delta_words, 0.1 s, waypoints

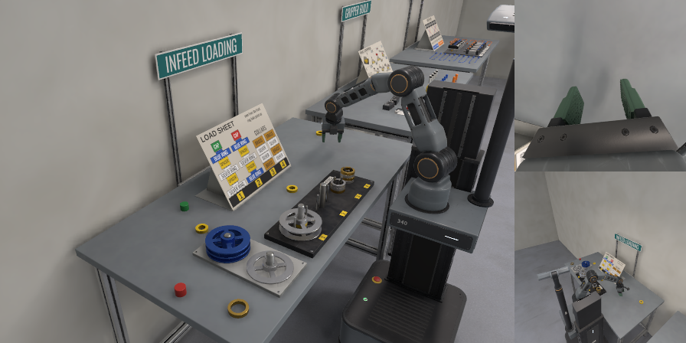R 329 742 1673, 3 96 26, 100 -1 -8, 60. Base. Camera 824, -1 48 88, 100 1 0

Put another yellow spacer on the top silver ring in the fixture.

R left 2 down 5 away 40 tipnear 1 B499500500
